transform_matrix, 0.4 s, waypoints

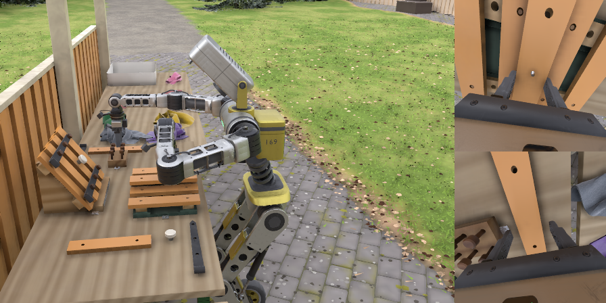R 578 -438 50, 0 0 -100, 1 -100 0, 75. L 334 61 80, 0 0 -100, 3 -100 0, 55. Base. Camera 297 1657 818, -11 -92 -37, -99 12 1
right matrix: 1.000 0.009 0.003 0.578 0.009 -1.000 0.000 -0.438 0.003 0.000 -1.000 0.050; gripper: 0.075
left matrix: 1.000 0.027 -0.003 0.334 0.027 -1.000 0.002 0.061 -0.003 -0.002 -1.000 0.080; gripper: 0.055
base: 0.000 0.000 0.000

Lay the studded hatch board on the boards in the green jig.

right matrix: 1.000 0.009 0.003 0.578 0.009 -1.000 0.000 -0.438 0.003 0.000 -1.000 0.051
left matrix: 1.000 0.027 -0.002 0.333 0.027 -1.000 -0.002 0.056 -0.002 0.002 -1.000 0.075; gripper: 0.045
